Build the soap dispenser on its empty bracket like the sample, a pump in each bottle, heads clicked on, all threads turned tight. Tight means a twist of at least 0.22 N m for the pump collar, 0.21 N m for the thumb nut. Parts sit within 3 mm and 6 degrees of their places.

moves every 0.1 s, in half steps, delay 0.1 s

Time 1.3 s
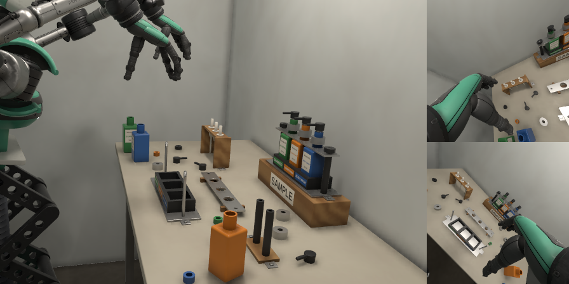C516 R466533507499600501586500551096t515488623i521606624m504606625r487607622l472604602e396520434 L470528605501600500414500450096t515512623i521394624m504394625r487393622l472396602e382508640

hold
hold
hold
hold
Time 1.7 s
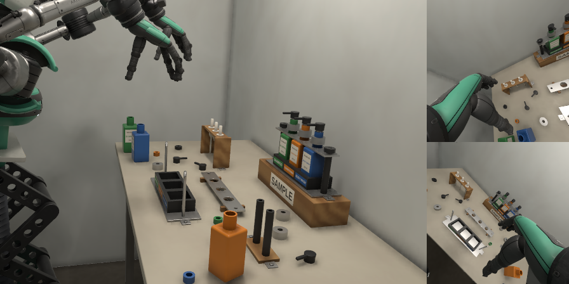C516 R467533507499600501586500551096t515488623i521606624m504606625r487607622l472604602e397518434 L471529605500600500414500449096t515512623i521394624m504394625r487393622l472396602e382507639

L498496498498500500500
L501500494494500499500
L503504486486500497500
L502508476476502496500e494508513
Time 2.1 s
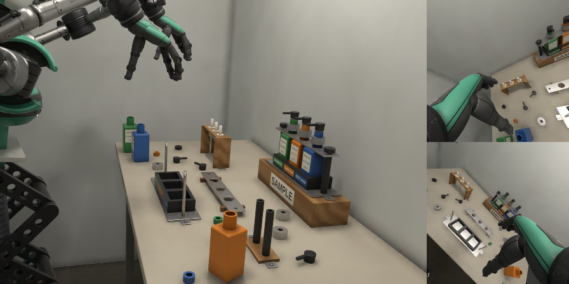C516 R467533507499600501586500551096t515488623i521606624m504606625r487607622l472604602e397518434 L471529604500600497414498450096t515512623i521394624m504394625r487393622l472396602e382508640

L502510466466500496500e491506515
L502508458456500496500e495510515
L502502447446498496500e492518521
L501496441438496497500e487518524
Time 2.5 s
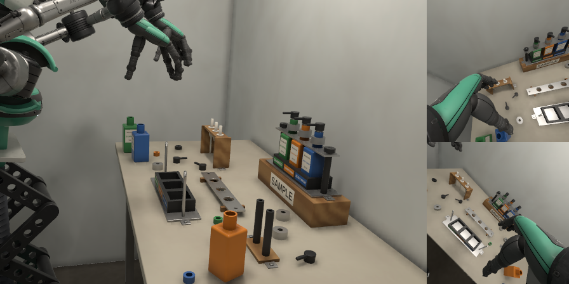C516 R467533507499600501586500551096t515488623i521606624m504606625r487607622l472604602e397519434 L472530595503595470413488452096t515512623i521394624m504394625r487393622l472396602e381509642

L498486436427492501500e485518526
L494470436416488503500e487524528
L491452439407484507500e484532532
L489436449398482514500e482534533
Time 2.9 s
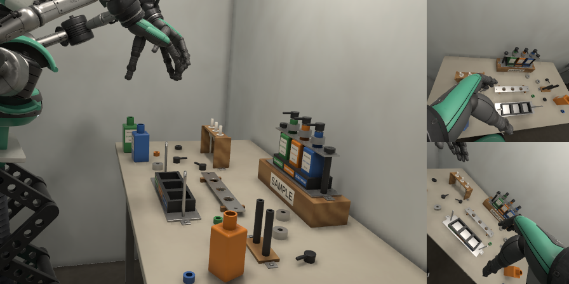C516 R467533507499600501586500551096t515488623i521606624m504606625r487607622l472604602e397519434 L471525579507565424417462460096t515512623i521394624m504394625r487393622l472396602e378514648

L492416466390478520500e475532534
L496404489383476527500e471534535
L501396518376474534500e473538534
L509392552372472541500e467542535
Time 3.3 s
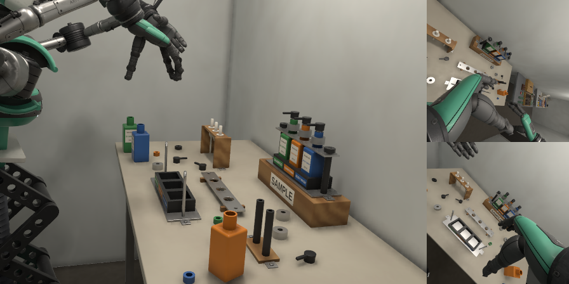C516 R467533507499600501586500551096t515488623i521606624m504606625r487607622l472604602e397519434 L470504573518492402430428494096t515512623i521394624m504394625r487393622l472396602e374520654

L514404588367472548500e463538534
L520420620362474552500e462538531
L525450647361474558500
L526486666358476561500
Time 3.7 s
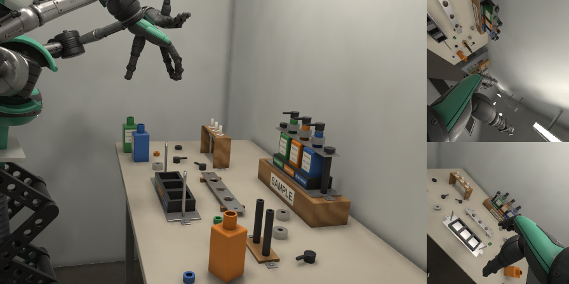C516 R467533507499600501586500551096t515488623i521606624m504606625r487607622l472604602e397518434 L475483596550427453453432556096t515512623i521394624m504394625r487393622l472396602e366528661

L522524675358476561500
L516564676358474561500
L504598665360472561500e454534520
L488622650365470558500e452532517
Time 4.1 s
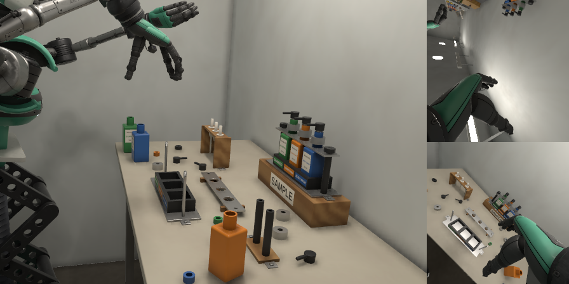C516 R467533507499600501586500551096t515488623i521606624m504606625r487607622l472604602e397518434 L481491635582454535457494590096t515512623i521394624m504394625r487393622l472396602e356536667

L470626637374464554500e450528515
L450610629385460548500e455520512
L432580626401458541500e455516510
L417548619414458535500e462512507
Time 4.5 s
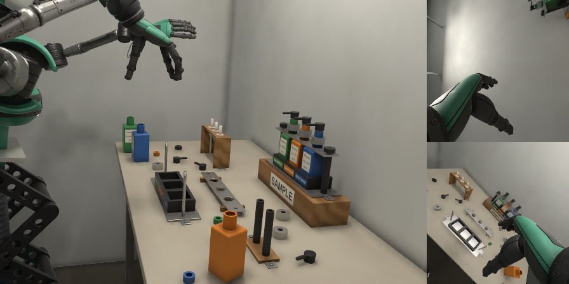C516 R467533507499600501586500551096t515488623i521606624m504606625r487607622l472604602e397519434 L473519666571533563430544556096t515512623i521394624m504394625r487393622l472396602e346541670

L408522603425464533500e464506506
L401512581433474530500e469506504
R500500500 L400508559440482527500e467504504
L401514541444488528500e471504503
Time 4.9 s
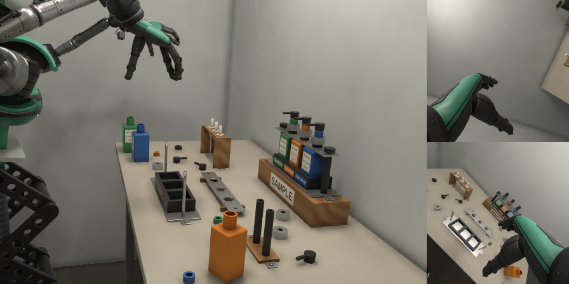C516 R467533507499600501586500551096t515488623i521606624m504606625r487607622l472604602e397518434 L452527685545577545411544513096t515512623i521394624m504394625r487393622l472396602e338543671

L403522529450492529500e469504502
L408536522460494531500e471506501
L415546519467494533500e471506501
L426550517474496532500e476508500
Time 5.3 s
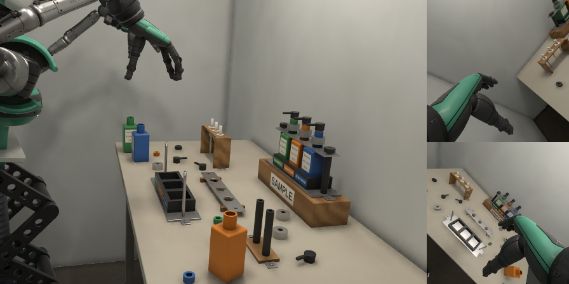C516 R467533507499600501586500551096t515488623i521606624m504606625r487607622l472604602e397519434 L431534689524596517403525495096t515512623i521394624m504394625r487393622l472396602e331545672

L436550515478496529500e482510499
L447540510485498526500e486504499
L458532506490498521500e488502500
L471522505491498515500e492504499
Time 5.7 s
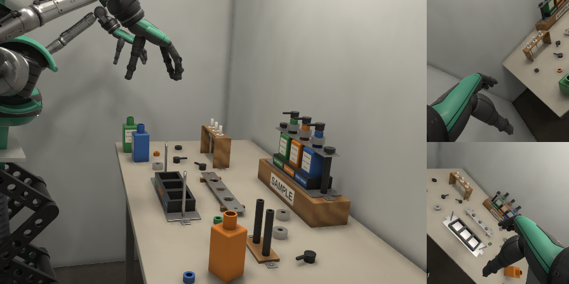C516 R467533507499600501586500551096t515488623i521606624m504606625r487607622l472604602e397519434 L417544691505600503401505491096t515512623i521394624m504394625r487393622l472396602e326546672

L484510501e498502500
hold
L498502500
hold
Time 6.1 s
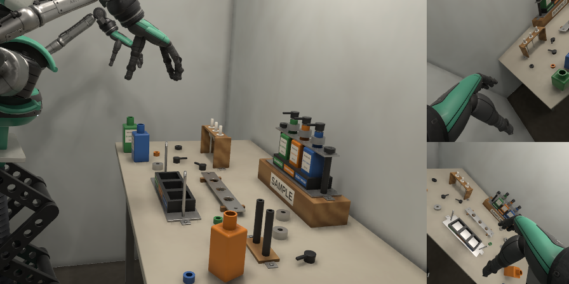C516 R467533507499600501586500551096t515488623i521606624m504606625r487607622l472604602e397519434 L414546692500600500400500490096t515512623i521394624m504394625r487393622l472396602e325547672

hold
E499503
E491520
E479547
E469569
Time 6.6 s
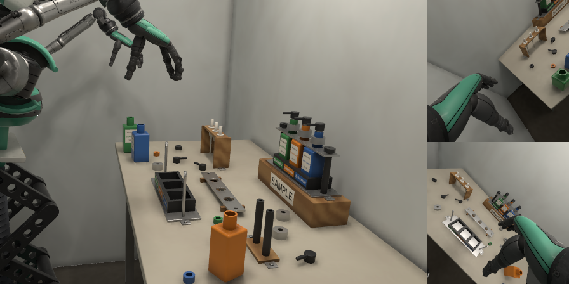C516 R467533507499600501586500551096t515488623i521606624m504606625r487607622l472604602e397519434 L414546692500600500400500490096t515512623i521394624m504394625r487393622l472396602e324547672

E468571
E476552
hold
hold
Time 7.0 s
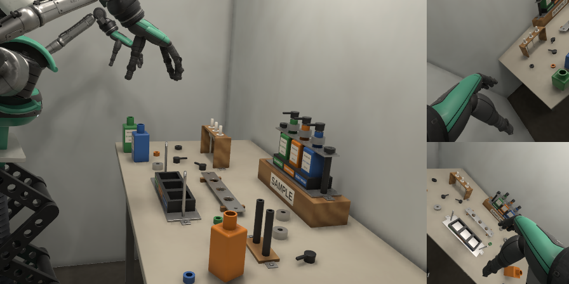C516 R467533507499600501586500551096t515488623i521606624m504606625r487607622l472604602e397519434 L414546692500600500400500490096t515512623i521394624m504394625r487393622l472396602e324547672

hold
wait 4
Li499500500m500505500r500501500
Li497500500m500529496r500518501l500505503
Li496500500m501553477r501548490l503533506
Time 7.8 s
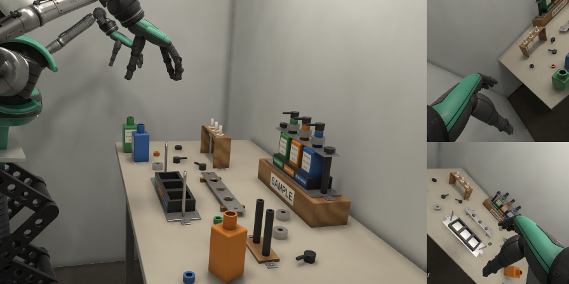C516 R467533507499600501586500551096t515488623i521606624m504606625r487607622l472604602e397519434 L414546692500600500400500490096t515512623i521394624m504395625r487393622l472396602e324547672

Li495500500m502553460r502563461l507560489
Lm502532455r502544449l507558460
Lr501518459l502530454
Lm500501489r501503483l501506469
